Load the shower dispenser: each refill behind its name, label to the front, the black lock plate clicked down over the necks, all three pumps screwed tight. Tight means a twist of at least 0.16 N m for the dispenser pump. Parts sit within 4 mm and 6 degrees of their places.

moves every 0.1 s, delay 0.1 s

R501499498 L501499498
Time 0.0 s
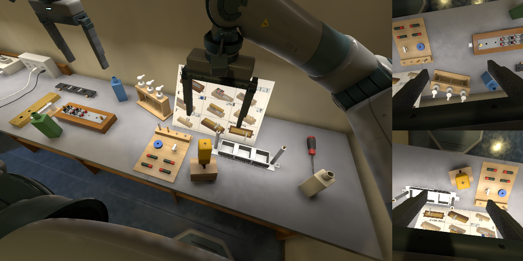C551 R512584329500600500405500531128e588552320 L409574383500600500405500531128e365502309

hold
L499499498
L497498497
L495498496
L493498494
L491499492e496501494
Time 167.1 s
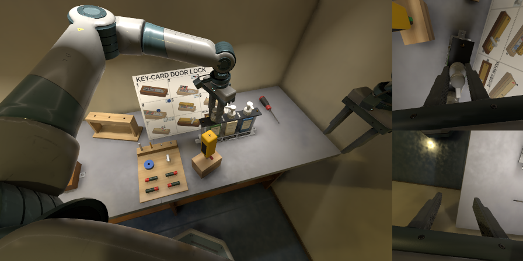C551 R615613330500600500474500597068e658551256 L519629372499600500459499591033e437541362

L499500500500570500500e500503500
L498500500500570500500
L498500500500570500500
L498500499500568500500e501505501
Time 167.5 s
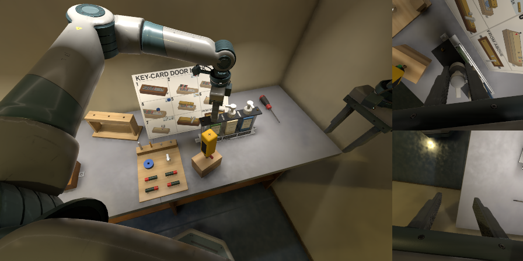C551 R615612330500600500474500597068e658550256 L519628372500600500540500592033e436542362

L499500499500555500500
L499500499500540500500
L499500499500530500500
L499500500500525500500
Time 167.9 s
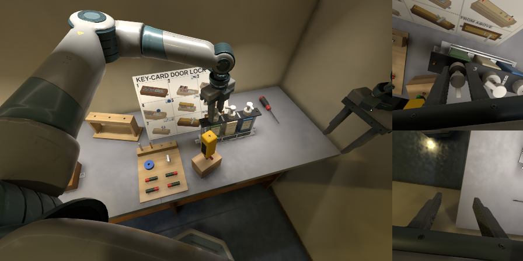C551 R615614330500600500474500597068e658551255 L519630372500600500582500557033e436544362

L499500500500524500500
L499500500500523500500
L499500500500523500500e502500500
L499500500500523500500
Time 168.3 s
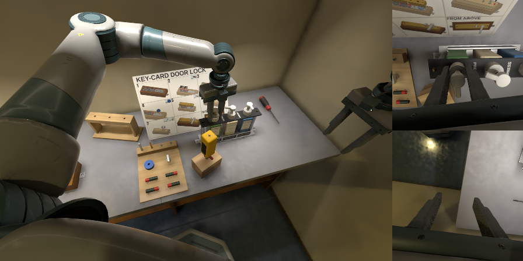C551 R615614330500600500474500597068e658551255 L519630372500600500595500532033e436545362

L499500499501523500500
L499500499501523500500
L499500500500523500500
L499500500500526500500
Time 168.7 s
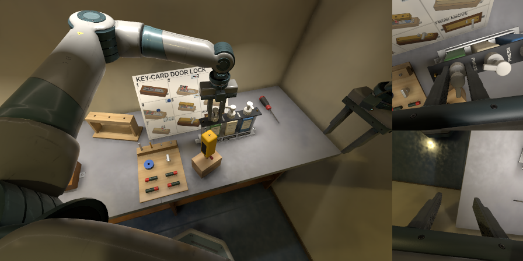C551 R615613330500600500474500597068e658551256 L519630372500600500600500505033e436544362

L499500500500538500500e501500500
L498500500501553500500
L499500500501564500500
L499500500501568500500
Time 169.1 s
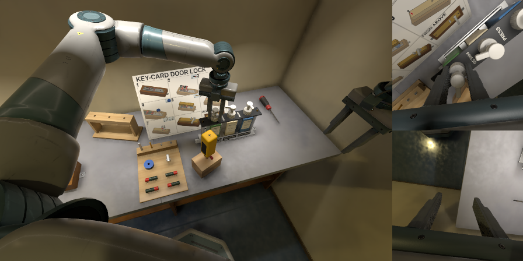C551 R615613330500600500474500597068e658551256 L519630372500600500588500452033e436545362

L499500500500569500500e501502500
L499500500500566500500
L499500500501547500500
L499500499501526500500
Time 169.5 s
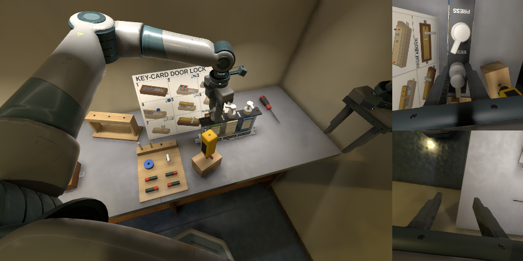C551 R615612330500600500474500597068e658551256 L519629372500600499532499405033e436545362

hold
hold
hold
hold
L499499500500500500515
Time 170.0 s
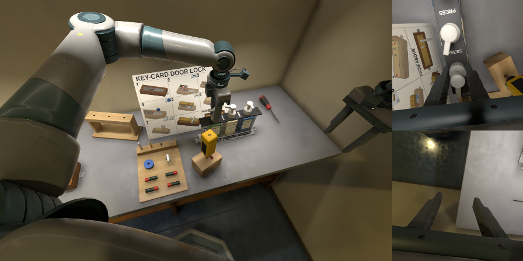C551 R615612330500600500474500597068e658551255 L519629372500600500524500403033e436545362

hold
hold
hold
L498492499
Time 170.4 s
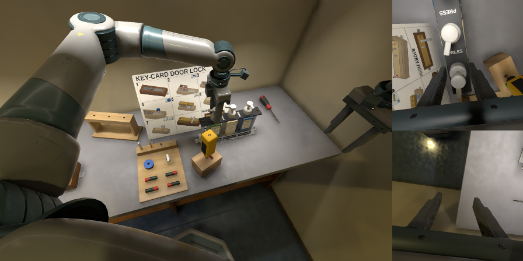C551 R615612330500600500474500597068e658551255 L519629372500600499524499403048e436545362

L498479499
L499468499
L499462499e498477498
L499465499500497500500e499479498
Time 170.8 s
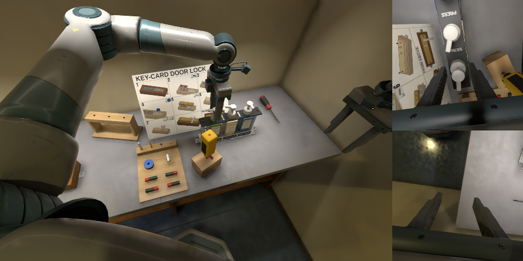C551 R615612330500600500474500597068e658551255 L519621372500600500524500403048e435540362

L499474499500491500500
L499484499500478500500
L499492500500459500500
L499496500500444500500e503496500
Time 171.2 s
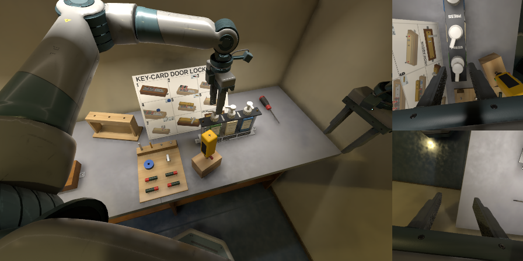C551 R615613330500600500474500597068e658551255 L519614372500600500545500411048e435536361

L499499499500436500500e502493499
L499499499500434500500
L499500498500433500500
L499499499500433500500e502493499
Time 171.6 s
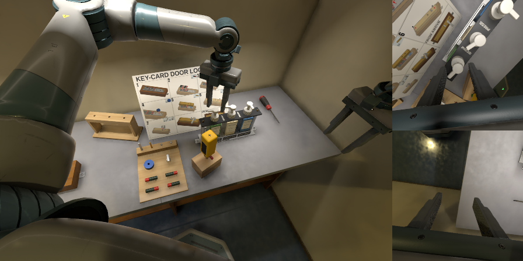C551 R615613330500600500474500597068e658551255 L519614372500600500594500467048e435534361

L498499499500432500500
L498499499500432500500
L499499499500432500500e503493499
L499499499500433500500
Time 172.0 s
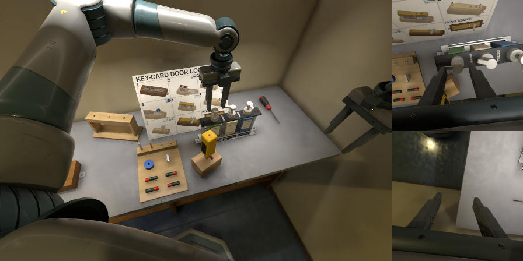C551 R615613330500600500474500597068e658551255 L519614372500600500589500545048e435531361

L499499500500433500500
L499499499500432500500e505494499
L499499499500432500500
L499499499500432500500e507492499
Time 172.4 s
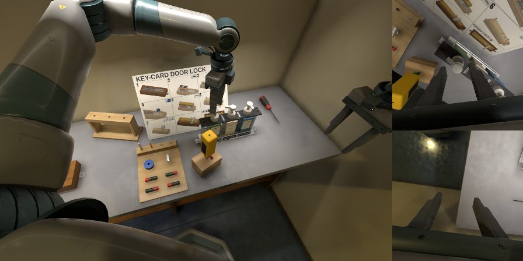C551 R615613330500600500474500597068e658551255 L519614372500600500530500595048e436528360

L498499499500433500500
L498499499500433500500e504490498
L499499499500432500500
L499499499500432500500
